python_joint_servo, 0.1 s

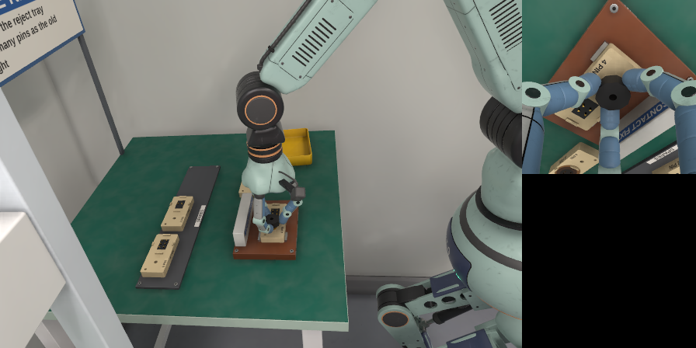R joints -9 13 113 -3 44 1, 407 69 854, 0 0 -100, 99 17 0, 23, tips 0 -16 146, 19 10 146, -17 11 146. Torso joints 156. Base. Camera 309 647 1376, 15 -80 -58, -99 -11 -10
arm.servo_j([-0.165, 0.221, 1.966, -0.046, 0.764, 0.022])
arm.gripper.move(0.023)
arm.move_thumb(0.000, -0.016, 0.146)
arm.move_index(0.019, 0.010, 0.146)
arm.move_middle(-0.017, 0.011, 0.146)
torso.move(0.156)
base.move(0.000, 0.000, 0.000)

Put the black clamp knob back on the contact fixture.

arm.servo_j([-0.166, 0.225, 1.959, -0.044, 0.767, 0.509])
arm.gripper.move(0.008)
arm.move_thumb(0.000, -0.003, 0.139)
arm.move_index(0.001, 0.003, 0.137)
arm.move_middle(0.002, 0.001, 0.135)
